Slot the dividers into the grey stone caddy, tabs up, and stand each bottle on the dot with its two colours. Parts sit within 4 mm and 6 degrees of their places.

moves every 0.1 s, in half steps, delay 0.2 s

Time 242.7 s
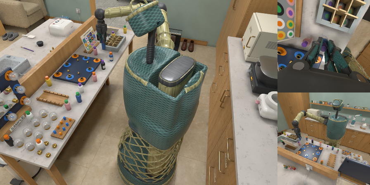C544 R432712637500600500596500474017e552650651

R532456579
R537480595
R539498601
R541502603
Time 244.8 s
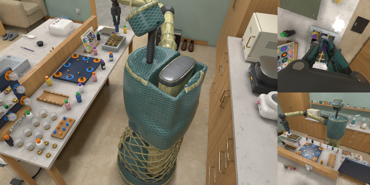C544 R456705698500600500596500474017e567657653

R498540497
R500542497
R500540497
R500538497
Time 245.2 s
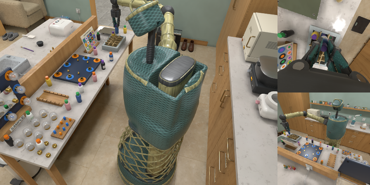C544 R455712697500600500596500473017e568660653

R499540498
R499544498
R500542500
R499534498
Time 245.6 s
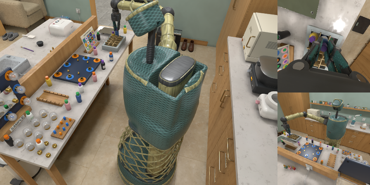C544 R455721697500600500596500473017e568663654

R500522497
R500514497
hold
hold
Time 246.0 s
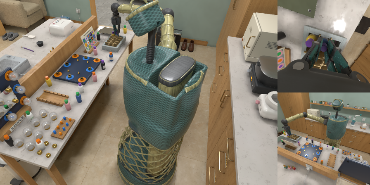C544 R455728697500600500596500473017e568665654

R499502498500502500513
hold
R499500498500500500500
hold
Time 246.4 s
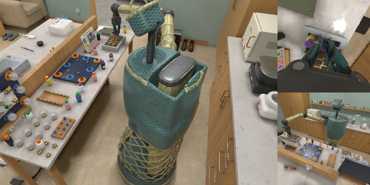C544 R455728697500600500596500473029e568665654

R500494497
R500476497
R499454496
R496442485
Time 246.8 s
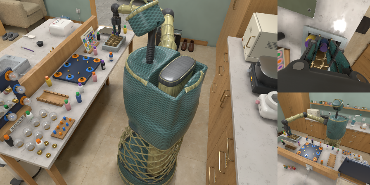C544 R455728697500600500596500473030e568664654

R492444471
R485466446e503492498
R478488423e502498499
R474500403
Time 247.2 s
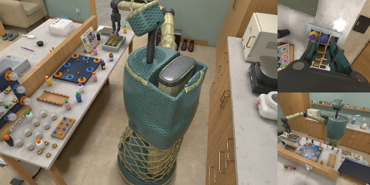C544 R454717693499600500596501473030e569661653

R470498388
R470498381
R470498381
R470500384
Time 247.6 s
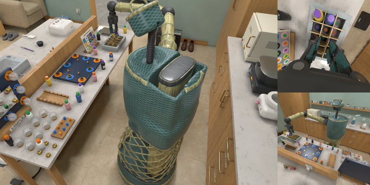C544 R449716671500600501596501473030e568659653

R468500382e469488499
R468500382e463488499
R468500382e459484497
R468500382e452480494
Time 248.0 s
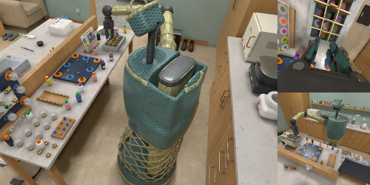C544 R442716647500600501596501473030e562655652

R468498382e445478492
R468498382e443478492
R467498381e437476488
R467500381e433476486
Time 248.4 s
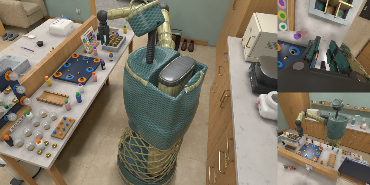C544 R436716622500600501596500473030e551651651

R468500382
R468500382
R468500382
R468500382
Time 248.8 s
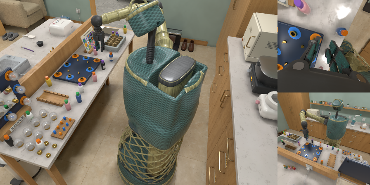C544 R429716597500600501596501473030e535644647

R469498384e416478467
R469500384e413482464
R468500382e411480458
R468500382
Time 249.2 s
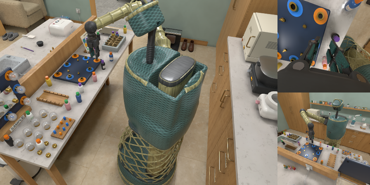C544 R423716572500600501596500473030e517639640

R469500384
R469498384
R468498382
R468500382
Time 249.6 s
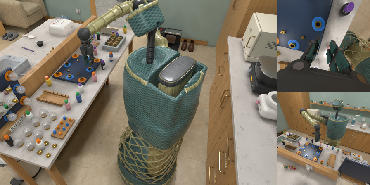C544 R417716547500600501596500473030e498633628

R468500382
R469500384e417494428
R471500385
R469500384
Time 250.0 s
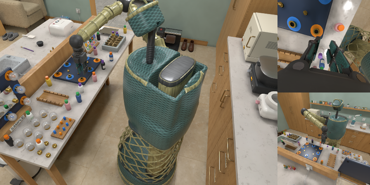C544 R410716522500600501596500473030e479630612

R469500384
R469500384
R469500384
R472500390
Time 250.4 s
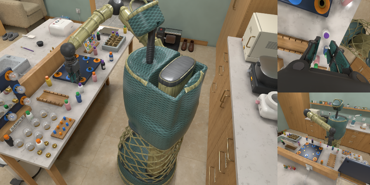C544 R403716497500600501596500473030e463629593

R473500399
R478506418
R483512437
R489516460
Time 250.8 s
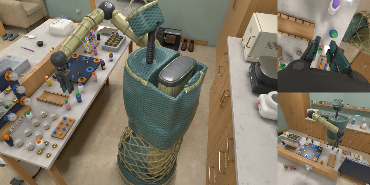C544 R398716474500600501596500473030e452629575

R494516479
R498510494
R498504501
R500502503
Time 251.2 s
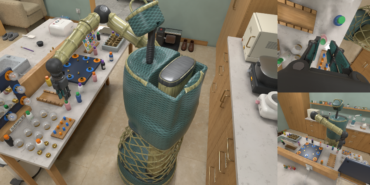C544 R396720466500600501596500473030e449631569

hold
hold
hold
hold
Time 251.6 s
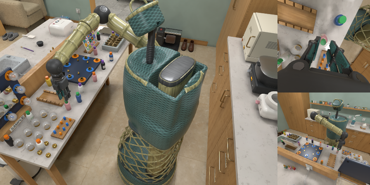C544 R396720467500600500596501473030e449631570

hold
R500500503
hold
R500500500
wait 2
R499512498499500498500
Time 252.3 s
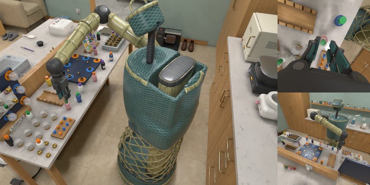C544 R395720467500600500596501473030e449631570

R497526500
R497538500
R499540498
R502534499
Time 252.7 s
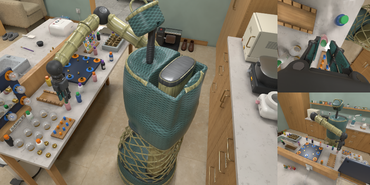C544 R395725467500600500596500473030e448634570

R502524499
hold
R500502500
hold
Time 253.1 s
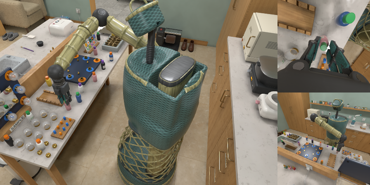C544 R395730466500600500596500473030e446636569

hold
R500500500500500500482
hold
hold
hold
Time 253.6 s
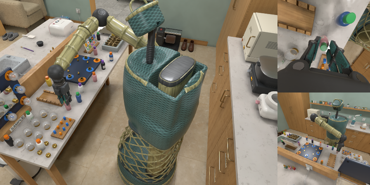C544 R395730467500600500596500473019e446636569

R500488500
R500468500500500500493
R500442500500500500504
R502420499
